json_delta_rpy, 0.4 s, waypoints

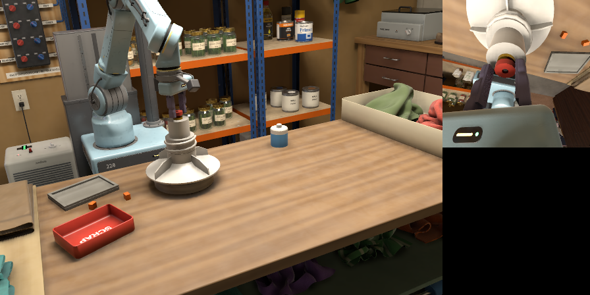R 559 89 209, 0 0 -100, 54 -84 0, 35. Base. Camera 1591 -224 521, -86 37 -37, 42 91 -6

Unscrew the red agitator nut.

{"arm": {"position": {"x": -2.7, "y": -0.9, "z": 0.2}, "rotation": {"roll": 0.0, "pitch": 0.0, "yaw": -8.5}}, "base": {"forward": 0.0, "left": 0.2, "turn_left": 0.0}}
